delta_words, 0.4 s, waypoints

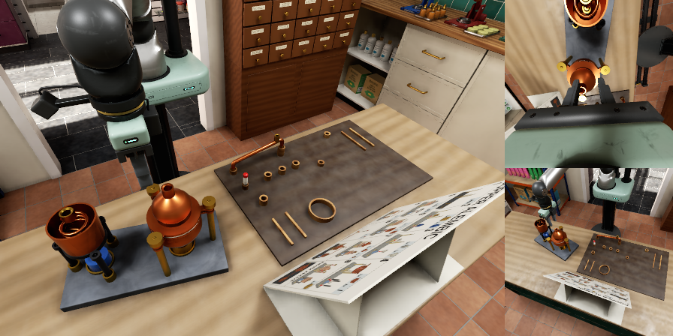R -175 342 342, 0 100 0, -42 1 91, 34. Base. Camera 588, 2 69 72, 100 -4 0

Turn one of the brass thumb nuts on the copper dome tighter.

R left 9 down 10 away 31 ccw 21
